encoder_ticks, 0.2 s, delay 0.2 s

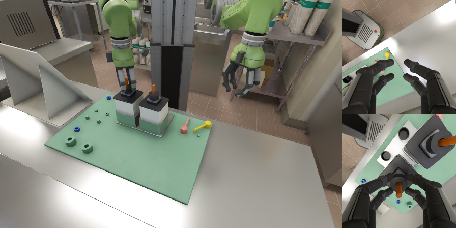R joints -3 -24 62 76 116 152 97, 439 -176 1005, 0 0 -100, 93 38 0, 22, tips 19 -19 145, 18 19 145, -18 20 146, -18 -21 146. L joints 2 -12 79 45 123 144 -22, 512 214 1052, 0 0 -100, 79 61 0, 21, tips 18 18 147, 18 -18 146, -18 -18 147, -18 18 147. Torso joints 841. Base. Camera 1013 -20 1353, -77 2 -64, 0 100 4
2009,1780,2750,2918,3371,3781,3157,22,19,-19,145,18,19,145,-18,20,146,-18,-21,146,2072,1906,2943,2560,3445,3690,1801,21,18,18,147,18,-18,146,-18,-18,147,-18,18,147,841,0,0,2048

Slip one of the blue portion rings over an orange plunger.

2008,1778,2757,2915,3366,3787,3153,41,18,-29,147,18,28,147,-18,28,147,-18,-28,146,2072,1906,2943,2560,3445,3690,1801,21,18,18,147,18,-18,146,-18,-18,147,-18,18,147,841,0,0,2048
